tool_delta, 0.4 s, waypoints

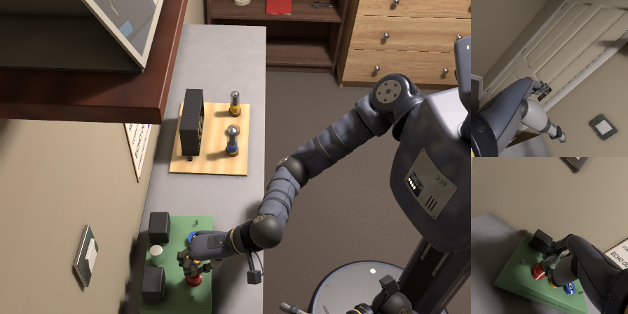R -90 1045 555, -32 95 -1, -95 -32 3, 13, tips 13 37 121, 26 60 125, 4 69 127, -10 43 56, -22 42 51. L 83 840 318, -98 2 20, 20 13 97, 96, tips 15 12 123, 21 -106 124, 4 -106 125, -13 -107 122, -28 -104 102. Camera 1156, 0 75 66, 100 0 0

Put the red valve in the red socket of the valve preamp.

R498507496502499500487t505515496i496489496m502483494r500500500l500500500 L498498505500500500500
